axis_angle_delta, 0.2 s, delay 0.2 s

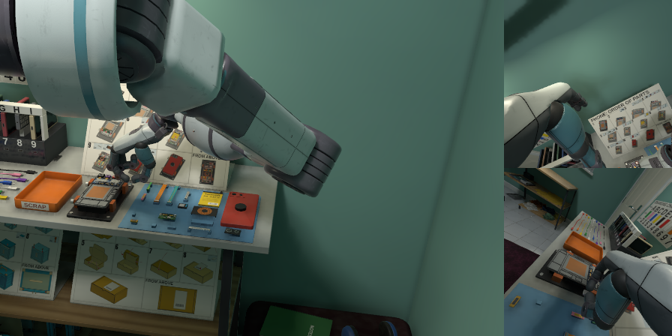R 642 -79 49, 0 0 -100, 22 98 0, 0, tips 24 46 133, 28 70 135, 9 55 80. L 727 -4 509, 0 0 -100, -100 0 0, 119, tips 22 14 152, 30 -130 154, 6 -130 154. Camera -634 -375 707, 91 -1 -42, 2 -100 7

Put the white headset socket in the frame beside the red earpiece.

right position: 4.5 3.1 -0.5; rotation: -0.05 -0.31 0.95 1.8; gripper: 0.0; thumb: 0.1 0.4 -0.2; index: 0.1 -0.4 -0.2; middle: 0.0 0.0 0.1
left position: -0.1 0.0 0.0; rotation: -0.90 -0.09 -0.42 0.1
